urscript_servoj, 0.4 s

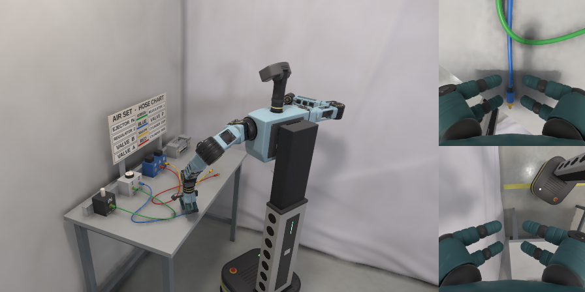R joints 90 104 -86 129 -88 93 84, 318 -409 241, 0 0 -100, -50 87 0, 26, tips 19 -21 109, 19 22 109, -19 21 109, -19 -21 109. L joints 77 121 -131 125 -120 45 4, 151 459 6, 0 0 -100, 99 -15 0, 26, tips 18 21 109, 19 -21 109, -19 -21 109, -19 21 109. Torso joints 804. Base. Camera -932 1106 971, 72 -55 -42, -59 -81 4
servoj([1.5750, 1.8234, -1.5085, 2.2458, -1.5298, 1.6219, 1.4744]) # right
rq_move(195) # right
set_thumb([0.019, -0.021, 0.109]) # right
set_index([0.019, 0.022, 0.109]) # right
set_middle([-0.019, 0.021, 0.109]) # right
set_ring([-0.019, -0.021, 0.109]) # right
servoj([1.3483, 2.1192, -2.2844, 2.1758, -2.0913, 0.7807, 0.0768]) # left
rq_move(196) # left
set_thumb([0.018, 0.021, 0.109]) # left
set_index([0.019, -0.021, 0.109]) # left
set_middle([-0.019, -0.021, 0.109]) # left
set_ring([-0.019, 0.021, 0.109]) # left
set_torso([0.804])
set_base([0.000, 0.000, 0.0000])

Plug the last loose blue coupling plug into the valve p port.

servoj([1.5781, 1.8213, -1.5036, 2.2460, -1.5259, 1.6292, 1.4769]) # right
set_thumb([0.019, -0.022, 0.109]) # right
set_index([0.019, 0.021, 0.109]) # right
servoj([1.2849, 2.0310, -2.2959, 2.1351, -2.1212, 0.6972, 0.1593]) # left
set_torso([0.802])
set_base([0.000, 0.000, -0.0005])
